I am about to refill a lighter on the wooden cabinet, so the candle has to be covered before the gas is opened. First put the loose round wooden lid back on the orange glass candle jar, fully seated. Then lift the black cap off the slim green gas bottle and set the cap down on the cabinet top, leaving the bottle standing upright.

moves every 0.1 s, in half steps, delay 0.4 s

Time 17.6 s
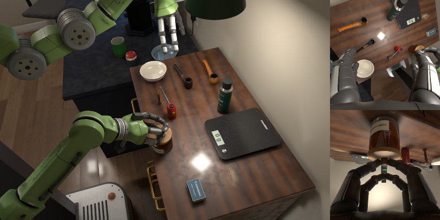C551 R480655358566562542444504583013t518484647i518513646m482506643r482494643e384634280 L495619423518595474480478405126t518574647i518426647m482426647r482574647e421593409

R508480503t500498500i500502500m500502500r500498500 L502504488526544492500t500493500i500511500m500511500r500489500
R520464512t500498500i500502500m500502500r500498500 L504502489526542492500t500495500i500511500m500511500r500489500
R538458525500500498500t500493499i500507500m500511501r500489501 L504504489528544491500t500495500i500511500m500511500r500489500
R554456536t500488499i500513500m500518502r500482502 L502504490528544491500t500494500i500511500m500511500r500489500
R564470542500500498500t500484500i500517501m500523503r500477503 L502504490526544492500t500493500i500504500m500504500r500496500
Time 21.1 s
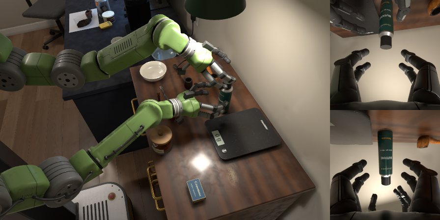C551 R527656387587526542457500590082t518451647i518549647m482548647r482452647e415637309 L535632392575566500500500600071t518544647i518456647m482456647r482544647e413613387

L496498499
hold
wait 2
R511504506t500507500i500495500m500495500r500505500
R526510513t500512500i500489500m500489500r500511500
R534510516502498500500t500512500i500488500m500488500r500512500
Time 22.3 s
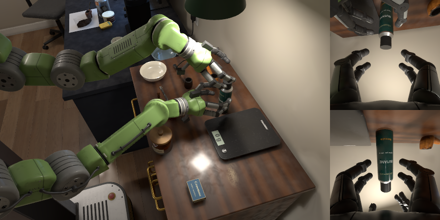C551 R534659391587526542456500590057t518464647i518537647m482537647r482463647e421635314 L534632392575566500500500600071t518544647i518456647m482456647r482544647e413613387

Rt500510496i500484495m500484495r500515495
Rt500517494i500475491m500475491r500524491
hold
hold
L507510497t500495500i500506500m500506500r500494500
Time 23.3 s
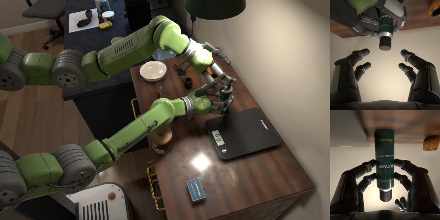C551 R537660392587526542456500590036t518474646i518526646m482526646r482474646e424634315 L535634392575566500500500600066t518541647i518459647m482459647r482541647e414614387

Lt500487500i500512500m500512500r500488500e506506499
L498500498t500499500i500509500m500512500r500488500
Lt500490496i500514495m500511496r500489496
Lt500480491i500527488m500520490r500480490
Lt500472486i500535481m500526483r500474483
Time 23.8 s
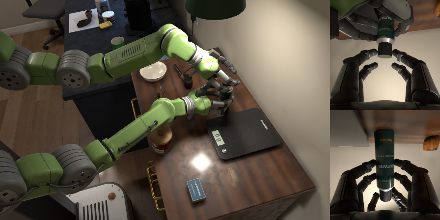C551 R537660392587526542456500590036t518474646i518526646m482526646r482474646e424634315 L540640392575566500500500600031t518522647i518475647m482477647r482523647e417614387

Lt500473487m500520488r500480488
Lt500471487i500537482m500518491r500482491
hold
hold
hold
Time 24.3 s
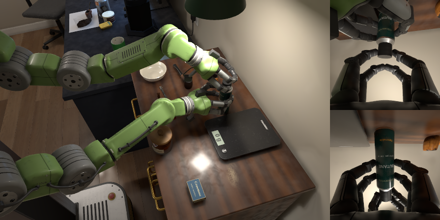C551 R537660392587526542456500590036t518474646i518526646m482526646r482474646e424634315 L540640392575566500500500600027t518521646i518477647m482495640r482505640e417615387

L498494498
L498490498
L498488498
L498486498
L498482498
L498478498
L496484499
L498476500
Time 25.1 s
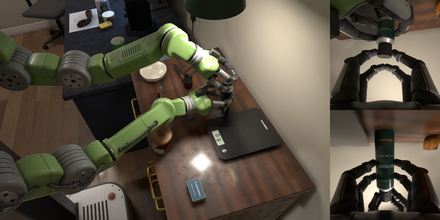C551 R537659392587526543456499590036t518474646i518526646m482526646r482474646e424634315 L540639392575566500500500600027t518521647i518477647m482495641r482505641e417615387

L498468500
L498468500
L498480500
hold
hold
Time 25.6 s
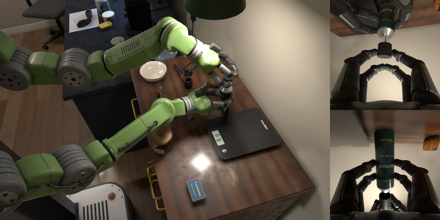C551 R537660392587526542456500590036t518474646i518526646m482526646r482474646e424634315 L540632392576565500500500600027t518520646i518477647m482495641r482505641e418612387

Rt500512496i500483495m500483495r500517495 L491498503t500474489i500536483m500516491r500484491
Rt500504499i500494499m500494499r500506499 L484496507t500477490i500533485m500513493r500487493
Rt500499500i500501500m500501500r500499500 L480496511t500479492i500530487m500510495r500490495
Rt500499500i500501500m500501500r500499500 L477498512t500480492i500529488m500508496r500492496
Rt500498500i500502500m500501500r500499500 L475496516500498500500t500481493i500527489m500507497r500493497
R496494497t500498500i500502500m500501500r500498500 L466496520i500526490
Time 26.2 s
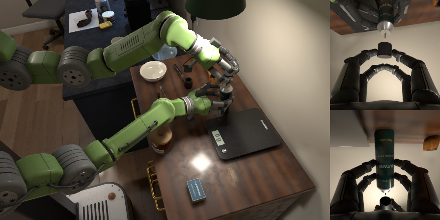C551 R537660392587526542456500590036t518474646i518526646m482526646r482474646e424634315 L539630393575566500500500600027t518520646i518477647m482495641r482505641e418611387

R481484491497502504500t500494500i500505500m500505500r500494500 L455496526502498500500m500506497r500494497
R465470480496502509500t500489500i500511500m500512500r500488500 L443494533502498500500t500482493i500525490
R456460462493502515500t500484500i500515500m500516500r500484500 L425496531500496500500t500482494i500525491m500505498r500495498
R455456445493502517500t500483500i500517500m500517500r500483500 L411500523500494500500
R463460432493504519500m500512500 L405508499500490500500
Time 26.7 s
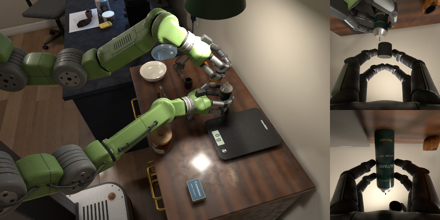C551 R537660392587526542456500590042t518471646i518529646m482529646r482471646e424634315 L533629397576566500499500600028t518521647i518477647m482494642r482506642e413614389

R478466421493506519500i500507500 L402518478500488502500i500524491
R487470414493508519500i500503500 L405522465500488502500
R489474415491508519500 L407524461500488500500
R489474417491508519500 L407524461502488500500t500483494
R487474423493508517500 L405526461500486502500
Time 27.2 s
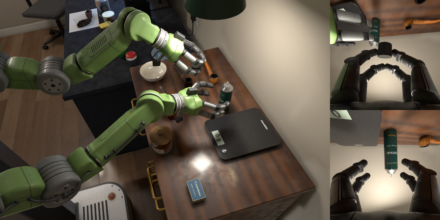C551 R526650380583540538458499591080t518451646i518547647m482548647r482452646e415634307 L512629403576565505494500600028t518521647i518477647m482494642r482506642e395621388

R489478435494508513500 L405530461500488502500
R492484452496506509500 L411536464500488500500
R497490473497504506500 L434560474500490500500
L458586482
L481598491500498502500
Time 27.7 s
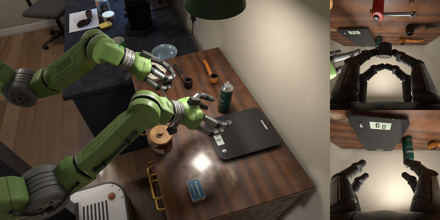C551 R523644358577556530464499593085t518450646i518550647m482550646r482450646e412632300 L486636393574565514482500598028t518521647i518477647m482494642r482506642e369626384

L496598497
L500588500
L498574500
L498552500
L496536499
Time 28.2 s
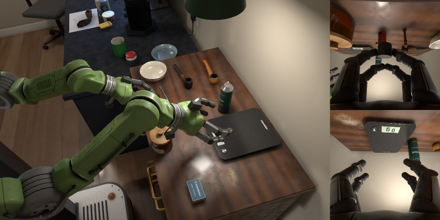C551 R522642351575560527467500594085t518450646i518550647m482550646r482450646e412631299 L471654387573566519475500597028t518521647i518477647m482494642r482506642e351630387

L498524500
L498514500
L498506500
hold
hold
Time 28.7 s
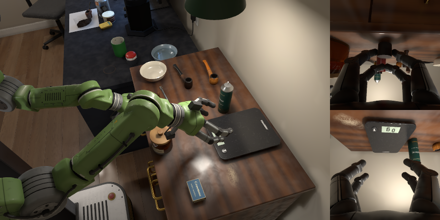C551 R522642351575560526467500594085t518450646i518550647m482550646r482450646e412631299 L471672388573566519475500597028t518521647i518477647m482494642r482506642e349634387

Lt500491497i500512496m500502499r500498499
L498502500t501500500i500501500m500501500r500499500
Lt500501500i500499500m500499500r500501500
L498500498t500502500i500499500m500498500r500502500
L498498498t500502500i500498500m500498500r500502500
L496490499t500502500i500498500m500497500r500503500
R498498500 L490472498t500507499i500492499m500486502r500515502
L481456495t500511499i500488499m500478503r500522503
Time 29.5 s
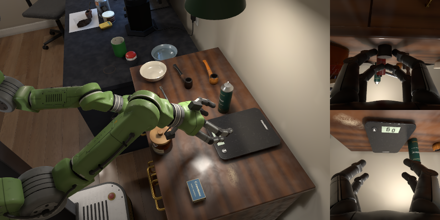C551 R522642351575560526467500594085t518450646i518550647m482550646r482450646e412631299 L471674388573566518476500597032t519523648i518475647m482493642r482507642e349634387

L467438490t500511500i500488500m500476504r500523504
Re500498500 L457422488t500507500i500493500r500517502e473488513
Re500496500 L455420488i500499500m500491501e475498514
L457430488m500496500
L465444492
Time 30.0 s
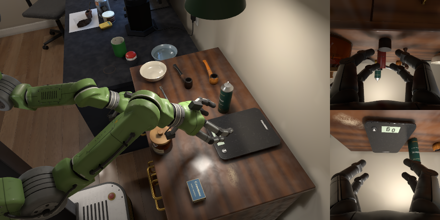C551 R522642351575560526467500594085t518450646i518550647m482550646r482450646e412631299 L469667387573566518476500597050t518533647i518466646m482477645r482523645e348633387

L475460493
L487478496m500499500
hold
hold
hold
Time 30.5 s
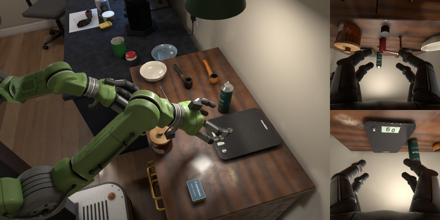C551 R522642351575560526467500594085t518450646i518550647m482550646r482450646e412630299 L458649384573566518476500597058t518537647i518463646m482464646r482536646e341629391

hold
hold
hold
hold
hold
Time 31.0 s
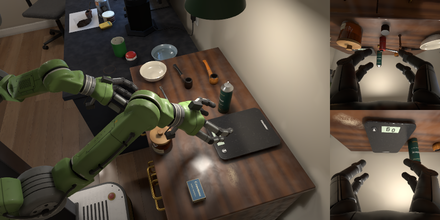C551 R522642351575560526467500594085t518450646i518550647m482550646r482450646e412630299 L457647384573566519476500597058t518537647i518463646m482463646r482536646e340628392

hold
hold
hold
hold
hold
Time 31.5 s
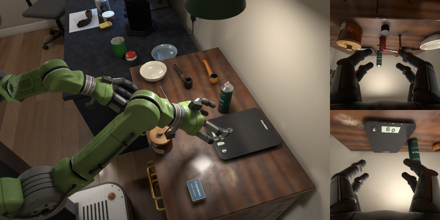C551 R522642351575560526467500594085t518450646i518550647m482550646r482450646e412630299 L457647384573566519476500597058t518537647i518463646m482463646r482536646e340628392

done
